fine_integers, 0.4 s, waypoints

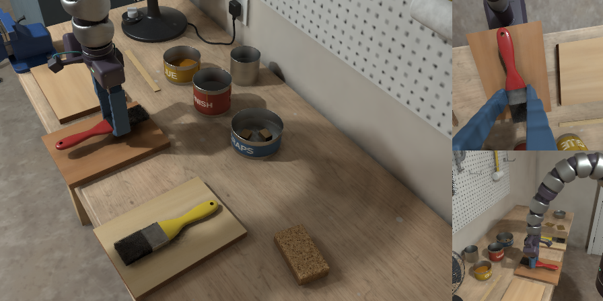R 514 132 53, 0 3 -100, -2 100 3, 50. Camera 277 -734 806, 39 59 -71, 85 -53 2
51353,13162,5271,-350,31390,412,4992

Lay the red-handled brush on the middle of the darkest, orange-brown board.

51272,12540,3369,-348,31319,441,4054
